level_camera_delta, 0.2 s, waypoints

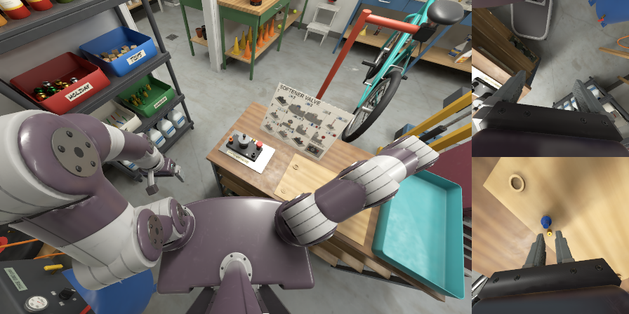R 609 802 295, -1 100 0, -89 -1 -46, 23. L -257 575 221, 0 100 0, -100 0 -3, 94. Base. Camera 856, 0 88 48, 100 0 0

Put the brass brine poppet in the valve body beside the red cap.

R500505500 B500500500
